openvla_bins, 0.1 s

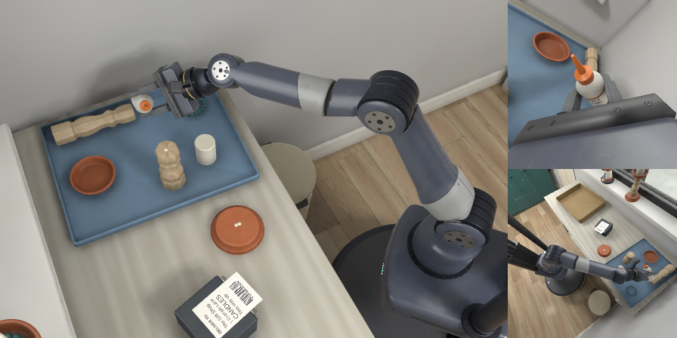R -254 -147 1192, -89 26 37, -39 -84 -38, 40. Base. Camera 1080, 2 -52 -85

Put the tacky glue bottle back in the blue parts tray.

128 124 136 100 138 140 70 128 128 128
